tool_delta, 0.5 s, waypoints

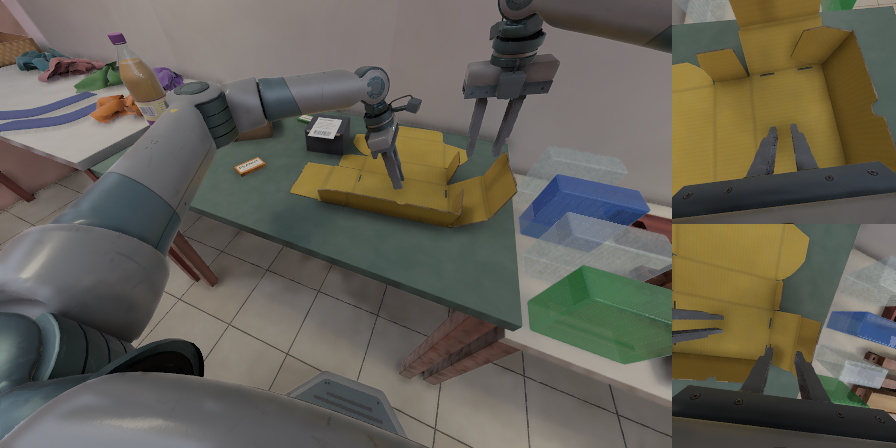R 324 290 463, 16 99 -4, 95 -17 -25, 40. L 175 428 524, 40 91 -13, -30 0 -96, 25. Base. Head 17 49. Camera 463, 0 76 65, 100 0 0

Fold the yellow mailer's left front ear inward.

R498443502529528410515 L468574399500483499537 B500500500
